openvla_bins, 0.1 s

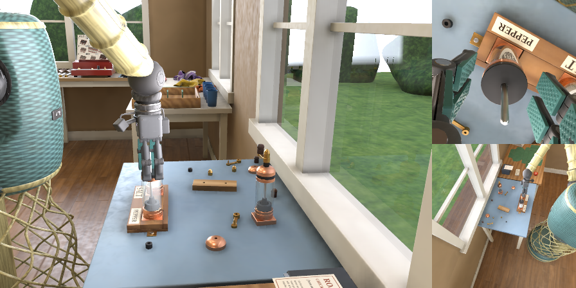R -166 63 988, -1 95 30, -29 -29 91, 69. Base. Camera 1310, 1 -95 -30

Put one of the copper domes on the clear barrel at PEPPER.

128 124 127 128 128 128 158 128 128 128
